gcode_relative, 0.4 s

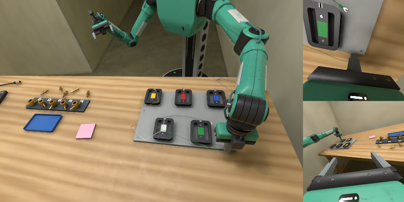R 574 -232 184, 40 90 -15, 90 -42 -15, 110. L 691 693 34, 6 1 -100, -60 80 -3, 0. Camera 1005 724 586, -40 -55 -74, -71 70 -13

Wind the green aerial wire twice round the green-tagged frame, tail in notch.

T1 G91 G1 X-0.1 Y-0.1 Z0.0
T2 G91 G1 X-19.8 Y-12.5 Z-1.2 A-1.3 B1.2 C16.1 S0.0
